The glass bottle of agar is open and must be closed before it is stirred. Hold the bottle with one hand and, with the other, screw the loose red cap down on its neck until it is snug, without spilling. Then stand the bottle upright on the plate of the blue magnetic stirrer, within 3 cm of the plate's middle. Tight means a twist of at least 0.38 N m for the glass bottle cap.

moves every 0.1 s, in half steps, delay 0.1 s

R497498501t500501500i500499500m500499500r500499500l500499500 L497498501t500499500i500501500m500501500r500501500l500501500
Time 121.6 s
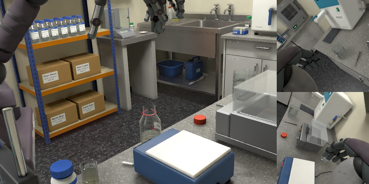C520 R491523401500600500595500532114t515476637i521609641m504609641r487610636l472611618e379487401 L520531525500600500405500468114t515524637i521391641m504391640r487390636l472389618e406502530

R506508514500492500500t500511502i500488500m500488500r500488500l501490503 L491508495492500498500t500489502i500512500m500512500r500512500l501510503
R520526535500482500500 L483524484479502493500
R535546562500472500500t500517502i500489500m500488500r500488500l500485501 L476544473465502488500t500490502i500512500m500512500r500512500l500508501
R547560582500466500500t500514500i500488500m500488500r500488500l500488500 L468560462457502486500t500493500i500505500m500505500r500505500l500505500
R554566590500464500500t500512500i500488500m500488500r500488500l500490499 L463570455453502486500i500505500m500505500r500505500l500504500
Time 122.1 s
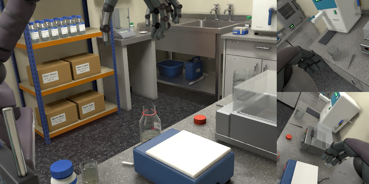C520 R497530410500600500589500545086t515494640i521594641m504594641r487595636l473593621e385487401 L518537520505599484405500469092t515512640i521405641m504404641r488404636l473401621e398497536

R557570594500464500500t500510500i500488500m500488500r500488500l500490500 L459576449451502485500t500494501m500501500l500504500
R558570595501464498500t500504500i500495500m500495500r500495500l500495500 L458578448451502485500t500484502i500509500m500506500
R558572595501464498500t500504500i500495500m500495500r500495500l500495500 L456582447451500485500t500499500i500501500m500501500
R556572595501464498500i500496500m500496500r500496500 L456584447451500485500t500503499m500501500
R557572594501466498500t500498500i500499500m500499500l500498500 L457584445451500485500
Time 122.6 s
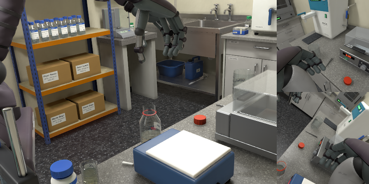C520 R510545430499600500574501567063t515503640i521581641m504582641r488582636l473584621e402489403 L510554506515586451405499470080t515504640i521409641m504408641r488407636l473405621e386493544

R557572594501466498500t500508500i500495499m500497499 L457584445452498483500
R558570595501466498500t499500500i500499500m500499500 L456586442452498483500
R558572595500464500500t500509500i500494500m500497500 L457588441452496483500t500501500
R558570595500464500500t500497500i500501501m500500501 L457588436453494482500
R558572595501464498500i500501500 L458590434453492482500
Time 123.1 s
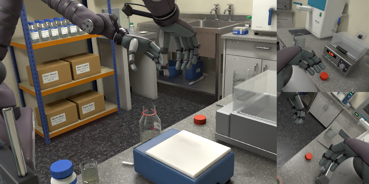C520 R523561450499600500554501584055t515508640i521577641m504579641r488580636l473583621e423495409 L502572492525561425405500469085t515508640i521408641m504408641r488407636l473405621e386493546

R557572594501464498500m500501500 L458592434455492483500e567532497
R557572594501466498500 L461592434455490483500
R557574594501466498500 L463590430453490482500
R554576590501466498500 L470586429454488480500
R553582587501464498500 L475582432454488480500
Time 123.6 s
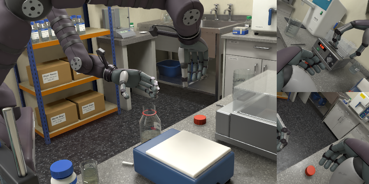C520 R535577470500600500530500595061t515504640i521579641m504580641r488580636l473583621e445508418 L495590477537529412408501462085t515508640i521408641m504408641r488407636l473405621e404504545

R548586580500464500500 L484572437456488481500
R544592571500464500500 L491560445459486483500
R532588555500466500500 L496540461469488486500
R520584535501466498500
R508562518501472498500 L498504492491498495500
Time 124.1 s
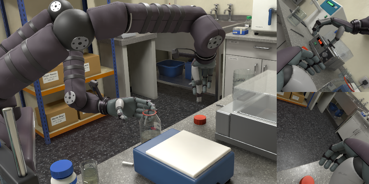C520 R544596484499600500504500600061t515504640i521579641m504580641r488580636l473583621e461528430 L493601466546501411411500454085t515508640i521408641m504408641r488407636l473405621e424524542

L498498499
R499512502
R497500501
hold
hold
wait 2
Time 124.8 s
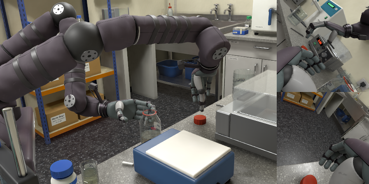C520 R545601485500600500496500600061t515504640i521579641m504580641r488580636l473583621e463533432 L493601466546500411411500454085t515508640i521408641m504408641r488407636l473405621e424525542

R496496503 L497496501
R495494502 L496496500
hold
hold
L497498501
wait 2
R500520500
R503542499
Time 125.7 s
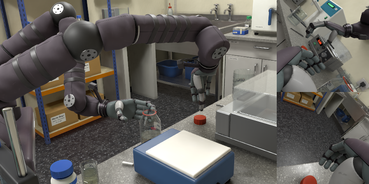C520 R545601485500600500496500600061t515504640i521579641m504580641r488580636l473583621e463532431 L493601466546500411411500454085t515508640i521408641m504408641r488407636l473405621e424525542

R504560500
R504562500t500502500r500498500l500498500
R503554499t500506500i500497500m500498500
R500544500t500501500i500499500m500499500
R498526499t500505500i500497500m500498500
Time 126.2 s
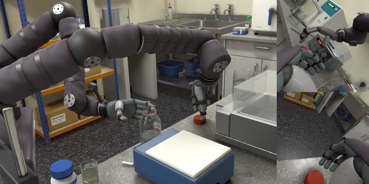C520 R546613485500600500496500600056t515507640i521578641m504579641r488579636l473582621e466538432 L493601466546500411411500454085t515508640i521408641m504408641r488407636l473405621e424525542

R497512501t500498500i500501500
Ri500501500
Rt500503500i500494500m500494500r500494500l500494500
Rt500511500i500488500m500488500r500488500l500488500
Ri500488500m500488500r500488500l500488500
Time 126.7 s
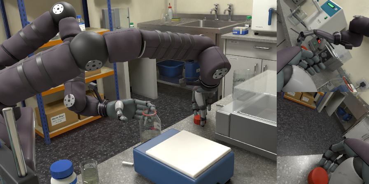C520 R546615485500600500496500600051t515509640i521575641m504575641r488576636l473578621e466539431 L493601466546500411411500454085t515508640i521408641m504408641r488407636l473405621e424525542

Rt500508500i500488500m500488500r500488500l500488500
Rt500492500i500500499m500495500r500495500l500495500
Rt500501499i500496499m500499499r500496500l500496500
Rt501519496i499491496m500498497
Rt503537491i499480494m500491496r500497500l500496500
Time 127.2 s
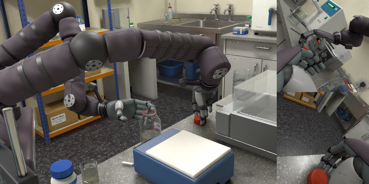C520 R546615485500600500496500600038t515512640i521565640m504564640r488562636l473565621e466539432 L493601466546500411411500454085t515508640i521408641m504408641r488407636l473405621e424525542

R497492501t503537490i499478492m500488496
R497462501t503537489i498474491m500485495r500496500l500496500
R498426499503500499500i498473490m501484495r500495500l500496500
R498392499504500500500r500496500
R496376498507498499500t503538489
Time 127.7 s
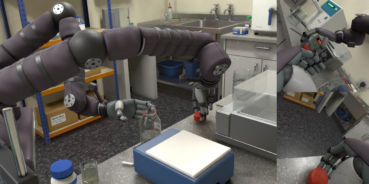C520 R546608485500600501496499600033t515516639i521565641m504563641r488557636l473559621e464535431 L493601466546500411411500454085t515508640i521408641m504408641r488407636l473405621e424525542

R495370497506498501500
R487370491506498501500t503537489i498476491
R466386475506500501500t503535490m500487495
R440408455507500499500t503533491i497478492
R417442435507500499500t503532491
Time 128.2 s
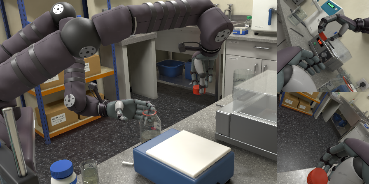C520 R543582483500600506496494600033t515515640i523564641m504563641r488555636l473558621e459524427 L493601466546500411411500454085t515508640i521408641m504408641r488407636l473405621e424525542

R402472425508498502500t503531492i498479492m500488495 L499498497
R393492420508498502500t503530492 L509500482
R391498419508498502500 L522502464
R392500417506500501500 L531504446e520516458
R394500418506500501500 L535504439
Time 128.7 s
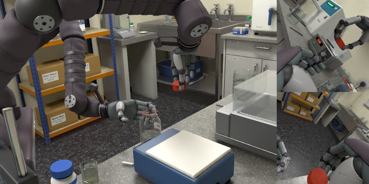C520 R522577467500599511494489599033t515515640i522564641m503562641r488555636l473558621e440506407 L496601462546500411411500454085t515508640i521408641m504408641r488407636l473405621e426526539

R400502424506498501500t503532492i498478492 L531504446502498501500
R409506433508498502500 L522502459
R430512449 L512500477
R451518465505500503500
R472514480
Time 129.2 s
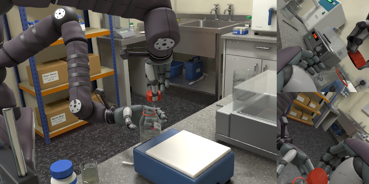C520 R504579452500599516494484598033t515515640i522564641m503562641r488555636l473558621e425498400 L501602453547500412412500453085t515508640i521408641m504408641r488407636l473405621e429529533

R487508491
hold
hold
hold
hold
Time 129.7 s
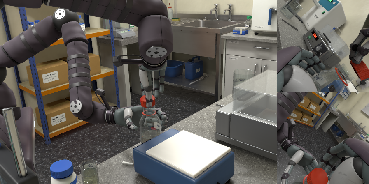C520 R501580450499598517494483598033t515515640i522564641m503562641r488555636l473558621e424498399 L501602453547501412412500453085t515508640i521408641m504408641r488407636l473405621e429529533

R498500504 Lt500497500i500501500m500501500r500503500l500502500
R500504504 L499498502498502499500t500490501i500505500m500503500
R501508507 Lt500496501i500502500m500501500l500502500
R502510505 L499498502t500501500m500501500
R500510504
R499508506
R498508508498500499500 Lt500494499i500508500m500508500r500508500l500508500
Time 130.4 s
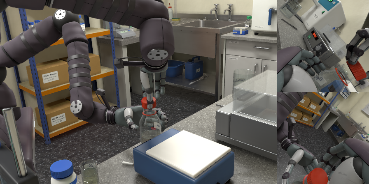C520 R502583451499598517494483598033t515515640i522564641m503562641r488555636l473558621e426499399 L501602453546500411411500454080t515505640i521411641m504410641r488410636l473407621e429529533

R497510510494500499500 Lt500490500i500512500m500512500r500512500l500512500
R498510508488500501500 Lt500489500i500512500m500512500r500512500l500512500
R498512508486500501500 Lt500489500i500512500m500512500r500512500l500512500
R499512506483500502500 Li500499500m500511500r500511500l500510500
R499512506479500500500 Lt500494500i500504499m500501499r500501500l500503500
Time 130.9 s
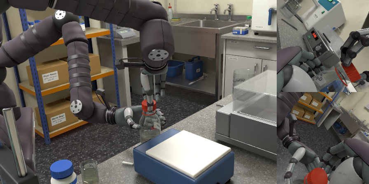C520 R502585452498599511494489599033t515515640i522564641m503562641r488555636l473558621e427499401 L501602453546500411411500454058t515497640i521423641m504423641r487423636l473423621e429529533

R500508504480506499500 Lt501477498i499511497m500503498r500503499
R498506504484518496500t502530493m501489496 Lt501461494i499520495m500507496r501505498
R496504503491540495500t501515498i498489497m501495499 Lt502461493i499521495m500510497r501506498
R497504501496566495500t500499500i499500500m500501500 Lt502459491i499525494m500515496l500504500
R498504499499584497500i500501500 Lt502459491
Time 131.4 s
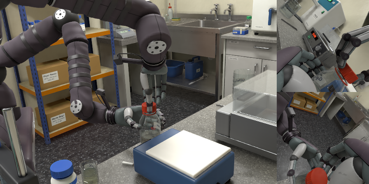C520 R502586453500600500508500600034t516514640i522564641m504562641r488555636l473558621e422496403 L501602453546500411411500454056t515494640i521423640m504423640r488423636l473424621e429529533

R499504497501594498500t500501500 L499500502501500498500l500504500
R499502497501594498500t500507500i499497500m501499500r500504500l500504500 L499502502502498496500
R498500499501582498500t501514499i498493498m501496499r500502500l500502500 L499504502502498496500
R497498501501564498500t502522496i498488496m501494498
R497500501501552498500t503525495i499486495m500493497 L497504501501500498500
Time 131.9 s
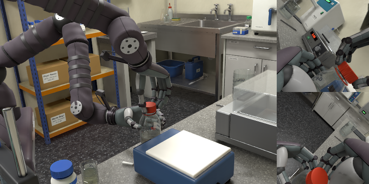C520 R502587452500600499566501575035t514514640i521565641m504563641r488558636l473561621e410490404 L501602453546499411411502454056t516494640i521423641m504423640r488423636l473428621e429530533

R498498499501548498500t503522496i499487496 L497504501501500498500
R499498502501546498500t503519497i499489497m500494498 L497506501
R499498502501546498500t503517497i499490497m501495498 L497506501503500499500
R499498502501546498500t503516497i499491497 Lt499459490i499526493l500502500
R496498503501548498500t503515497
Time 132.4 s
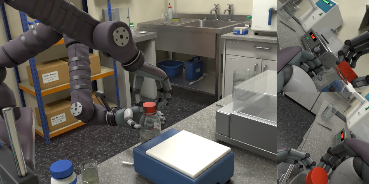C520 R503587451500600500588500548034t514515640i521565641m504563641r488557636l473560621e405489404 L501602453546499411411505454055t518494640i521423641m504423640r488423636l473428621e430531532

R496498503501548498500t503515498m500496499
R499498502501548498500i499490497 Lt497459490
R499498502501556498500t503517497i499489496m500495498 L497504501
R499498502500576500500i499489497
R499498502500596500500e529498531
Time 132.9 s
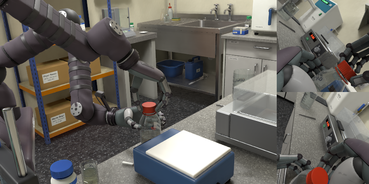C520 R502587451500600500599500512034t514515640i521565641m504563641r488557636l473560621e405489405 L501602453546499411411505454055t518494640i521423641m504423640r488424636l473429621e430531532

R500498500499612497500t504517497
R498498499499622497500 Lt496459490m501515496
R498498499498628499500 L496504500499500502500
R496498498498624499500t504518497
R496498500497612501500
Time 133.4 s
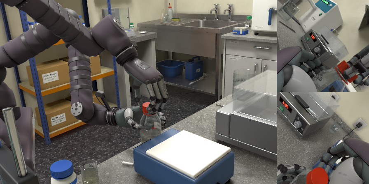C520 R502587451500600501576500435034t515514640i521565641m504562640r488557636l473560621e416490416 L502602453546499411411504454055t518493640i521423641m504423641r488423636l473429621e430531532

R495498502497596501500t503514498i499492498m500497499 Lt495459490l501502499
R496498503499566502500t501505500i500497500m500499500
R497498501t500499500i500501500m500501500r500501500l500501500 L496504500
Rt500496500i500503500m500503500r500504500l500504500
R498500499500494500500t501495499i500505499m500505499r500506500l500506500 Lt494459490l500501500
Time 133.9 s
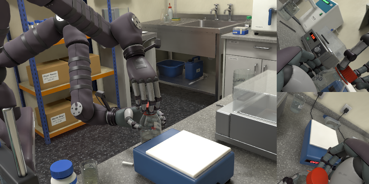C520 R502587451501600500532500405037t513513640i521566641m503564641r488558636l473561621e424492425 L502602453546499411411504454055t517493640i521423641m504423641r488423636l473429620e430531532

R500498500500466500500t502492499i500511499m500513499r500512500l500514500
R500498500500434500500t501495500i500508499m500510500r500512500
R499498502500402500500t501500501r500512500l500511500
R499498502500380500500
R497498501500368500500l500503500
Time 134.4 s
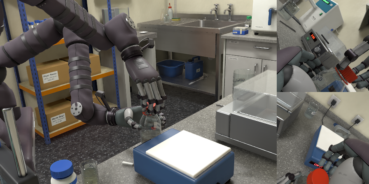C520 R503587451500600500567500426054t515507640i521576640m503576640r488574636l473577621e416490416 L501602453546499411411504454055t517494640i521423641m504423641r488423636l473428620e430531532

R496498503500366500500
R496498503500380500500
R496498503501398498500
R497498501501412498500
R497496501501426498500 Lt493459490
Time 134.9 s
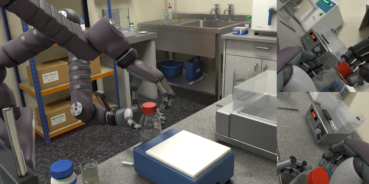C520 R502588452500600500600500505053t515508640i521576640m503576640r488576636l473578621e405489405 L501602453546499411411504454055t517494640i521423641m504423641r488423636l473428620e430531533

R500496500501438498500
R500496500501448498500
R500496500500454500500
R497498501498454499500
R498498504498454499500
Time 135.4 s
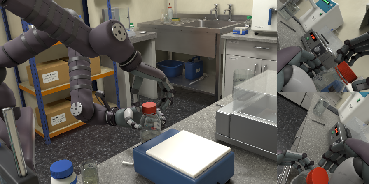C520 R503587451500600500589500546053t515508640i521576640m503576640r488576636l473578621e405489405 L502602453546499411411504454055t516494640i521423641m504423641r488423636l473428620e430531532

R495500504500450500500
R495500504499446502500
R495498504502440501500e536514492
R497496505502438501500
R496496503502430501500
